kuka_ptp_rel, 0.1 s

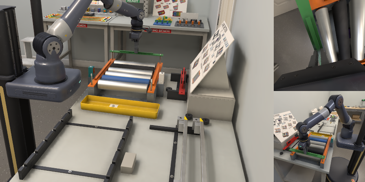R joints -52 53 58 0 69 53, 413 459 144, 0 0 -100, 0 -100 0, 11. Torso joints 570. Base. Camera 704 -1260 666, -15 90 -42, 98 17 3

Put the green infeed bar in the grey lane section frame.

PTP_REL {A1 -0.03, A2 0.72, A3 0.25, A4 0.00, A5 -0.96, A6 0.04}
GRIP(0.5)
